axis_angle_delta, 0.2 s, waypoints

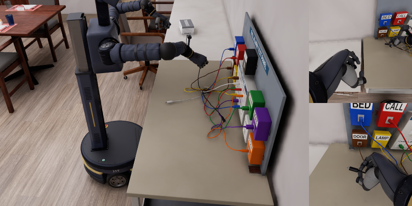R 647 -39 77, 27 46 -85, 86 -52 0, 0, tips 18 36 106, 19 52 108, 7 44 63, -10 41 57, -22 42 52. L 437 251 224, 4 -50 -87, -100 -7 0, 13, tips 17 -27 107, 17 -67 107, 6 -43 74, -10 -40 66, -21 -39 59. Base. Camera 173 -1664 941, 7 82 -57, 99 -12 -4

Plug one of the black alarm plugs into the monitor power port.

right position: 0.0 0.0 0.0; thumb: 0.0 0.6 -0.3; index: 0.2 -0.7 -0.5; middle: 0.0 0.0 0.0; ring: -0.1 0.1 -0.1; little: 0.0 0.0 -0.1
left position: 0.0 0.0 0.0; gripper: 1.3; thumb: 0.0 0.0 0.0; index: 0.0 0.0 0.0; middle: 0.0 0.0 0.0; little: 0.0 0.1 -0.1
base: 0.0 0.0 0.0
